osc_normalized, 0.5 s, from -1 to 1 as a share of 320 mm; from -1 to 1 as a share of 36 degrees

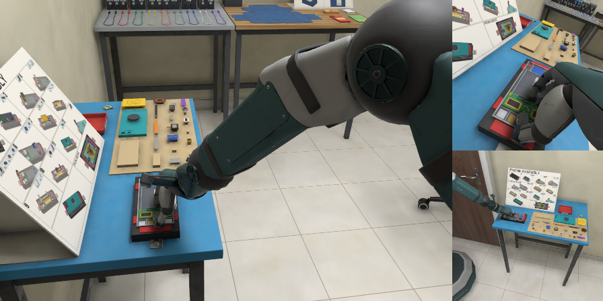R 407 603 23, -20 36 -91, 88 48 0, 19, tips 16 23 107, 17 70 108, 6 44 74. Base. Camera -108 284 542, 81 27 -53, 34 -94 3

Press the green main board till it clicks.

[0.006, -0.010, 0.014, -0.293, -0.278, 0.458, 0.81, 0.003, 0.015, -0.003, 0.003, -0.029, 0.001, 0.000, 0.000, 0.000, 0.000, 0.000, 0.000]
